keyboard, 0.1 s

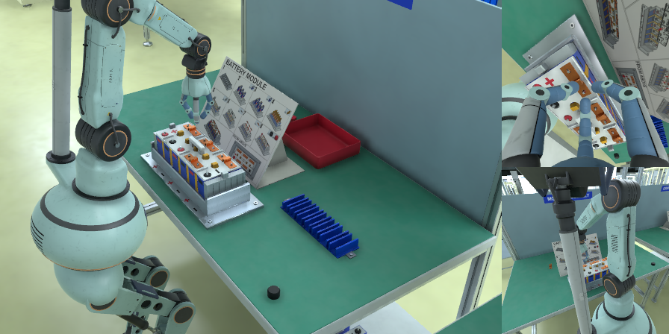R -172 980 1743, -2 100 1, 88 3 -47, 23, tips 0 -20 146, 17 10 146, -17 10 145. Base. Camera 1153, 0 56 83, 100 0 0

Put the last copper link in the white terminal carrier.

> d19 r5 e2 x3 thumb 0 -2 2 index 2 1 1 middle -2 1 2
